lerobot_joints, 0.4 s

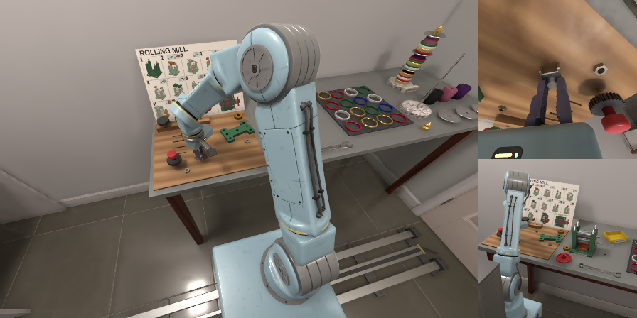R joints -6 27 26 110 -30 54 -17, 477 201 41, 0 0 -100, -69 72 0, 15. Torso joints 375. Base. Camera 14 166 557, 61 -16 -78, -25 -97 0
{"j1.pos": -6.1, "j2.pos": 27.4, "j3.pos": 25.8, "j4.pos": 110.1, "j5.pos": -30.0, "j6.pos": 53.6, "j7.pos": -17.3, "grip.pos": 20, "t1.pos": 375.1, "forward.pos": 0.0, "left.pos": 0.0, "turn_left.pos": 0.0}

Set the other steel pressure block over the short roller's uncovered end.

{"j1.pos": -5.2, "j2.pos": 25.8, "j3.pos": 26.3, "j4.pos": 109.2, "j5.pos": -29.6, "j6.pos": 56.3, "j7.pos": -19.3, "grip.pos": 0, "t1.pos": 375.1, "forward.pos": 0.0, "left.pos": 0.0, "turn_left.pos": 0.0}
